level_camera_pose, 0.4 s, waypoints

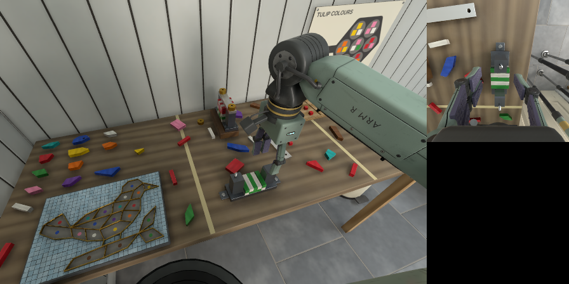R 136 373 316, 0 100 0, 31 0 -95, 58. Base. Camera 487, 0 71 71, 100 0 0
R534593329500600500531500405058 B500500500

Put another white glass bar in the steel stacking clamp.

R534591349500600500541500409056
